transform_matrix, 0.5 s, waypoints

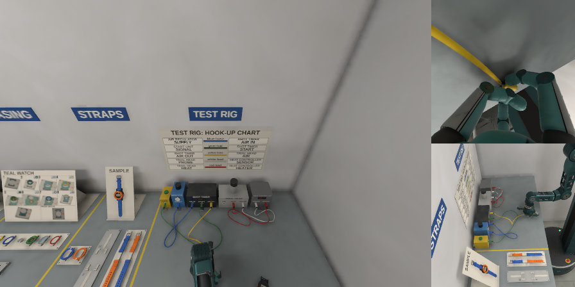R 298 28 798, -35 -27 -90, -71 -54 44, 22, tips 0 30 107, 11 7 137, -14 8 137. Base. Head 0 33. Camera 119 0 1640, 84 0 -55, 0 -100 0
matrix: 0.606 -0.714 -0.350 0.298 -0.796 -0.544 -0.267 0.028 0.000 0.440 -0.898 0.798; gripper: 0.022; thumb: 0.000 0.030 0.107; index: 0.011 0.007 0.137; middle: -0.014 0.008 0.137
base: 0.000 0.000 0.000
head: -0.001 0.579

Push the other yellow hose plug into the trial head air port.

matrix: 0.609 -0.688 -0.394 0.298 -0.793 -0.529 -0.303 0.027 0.000 0.497 -0.868 0.820; gripper: 0.008; thumb: 0.000 0.030 0.106; index: -0.001 0.000 0.126; middle: 0.000 0.000 0.127
head: -0.010 0.583
